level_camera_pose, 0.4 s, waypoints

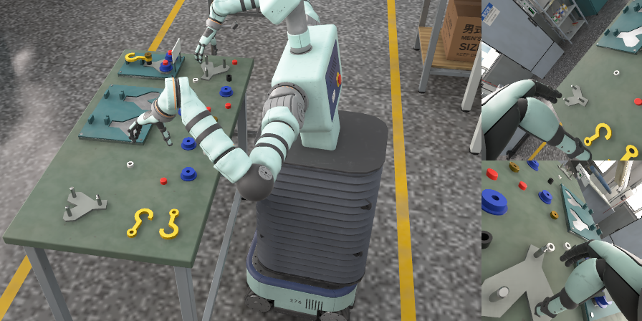R -161 1158 1953, 0 100 0, -72 0 -70, 72, tips 13 -3 104, 18 82 105, 4 82 105. L -261 934 1146, 0 100 0, 96 0 -26, 81, tips 13 10 103, 18 -89 104, 3 -89 105. Base. Camera 2022, -1 66 75, 100 2 0
R460789738500600500428500430072t500500500i500500500m500500500 L435733537500600500596500474081t500500500i500500500m500500500 B500500500

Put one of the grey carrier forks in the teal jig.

R461803736500600500428500430072 L435734537500600500596500474081
